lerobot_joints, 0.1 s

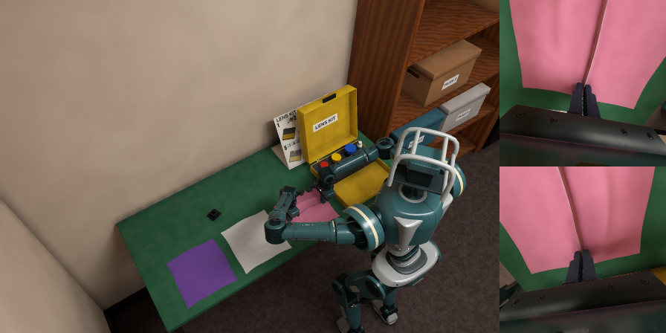R joints 75 -1 -99 77 77 -78 -8, 416 84 14, 0 0 -100, 100 -3 0, 4. L joints 83 58 -109 105 80 -68 -41, 421 289 14, -1 2 -100, -100 1 1, 4. Torso joints 433. Base. Camera -501 921 1764, 58 -28 -77, -51 -86 -7
{"right_j1.pos": 75.2, "right_j2.pos": -1.4, "right_j3.pos": -99.0, "right_j4.pos": 76.8, "right_j5.pos": 77.2, "right_j6.pos": -78.4, "right_j7.pos": -7.8, "right_grip.pos": 4, "left_j1.pos": 83.4, "left_j2.pos": 57.8, "left_j3.pos": -108.9, "left_j4.pos": 104.5, "left_j5.pos": 79.7, "left_j6.pos": -68.4, "left_j7.pos": -41.3, "left_grip.pos": 4, "t1.pos": 433.1, "forward.pos": 0.0, "left.pos": 0.0, "turn_left.pos": 0.0}

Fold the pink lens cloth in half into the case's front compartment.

{"right_j1.pos": 75.9, "right_j2.pos": -1.0, "right_j3.pos": -98.5, "right_j4.pos": 77.7, "right_j5.pos": 77.6, "right_j6.pos": -79.2, "right_j7.pos": -7.4, "right_grip.pos": 6, "left_j1.pos": 84.1, "left_j2.pos": 58.3, "left_j3.pos": -108.5, "left_j4.pos": 105.3, "left_j5.pos": 80.1, "left_j6.pos": -69.4, "left_j7.pos": -41.3, "left_grip.pos": 6, "t1.pos": 433.1, "forward.pos": 0.1, "left.pos": 0.0, "turn_left.pos": 0.0}
